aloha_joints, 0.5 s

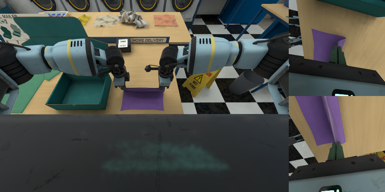R joints 107 26 -108 100 -93 72 -15, 457 -98 92, 1 1 -100, 100 -1 1, 2. L joints 104 30 -103 101 -96 76 -19, 459 121 92, 0 0 -100, 100 -1 0, 2. Torso joints 477. Base. Head 0 60. Camera 130 0 561, 50 0 -87, 0 -100 0
[1.808, 0.527, -1.795, 1.763, -1.672, 1.334, -0.329, 0.02, 1.875, 0.458, -1.882, 1.745, -1.617, 1.254, -0.266, 0.02, 0.477, 0.000, 0.000, 0.000, -0.001, 1.049]

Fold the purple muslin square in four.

[1.795, 0.564, -1.852, 1.923, -1.745, 1.299, -0.191, 0.00, 1.863, 0.481, -1.936, 1.899, -1.699, 1.215, -0.119, 0.00, 0.476, 0.000, 0.000, 0.000, -0.001, 1.048]
